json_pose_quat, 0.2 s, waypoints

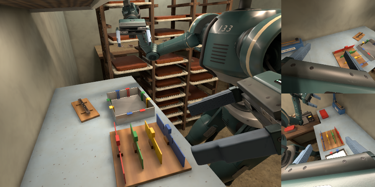R 417 -63 1159, -2 84 -55, 100 5 4, 110. L 349 417 1111, 87 -22 -44, -31 -94 -14, 110. Base. Camera 441 594 1261, -5 -89 -45, -100 8 -6
{"right": {"position": [0.417, -0.063, 1.159], "rotation": [0.332, -0.601, -0.642, -0.340], "gripper": 0.110}, "left": {"position": [0.349, 0.417, 1.111], "rotation": [0.026, 0.831, -0.170, 0.528], "gripper": 0.110}, "base": [0.000, 0.000, 0.000]}

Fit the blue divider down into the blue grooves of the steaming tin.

{"right": {"position": [0.417, -0.064, 1.159], "rotation": [0.332, -0.601, -0.642, -0.341]}, "left": {"rotation": [0.025, 0.831, -0.169, 0.529]}, "base": [0.003, 0.008, 0.002]}
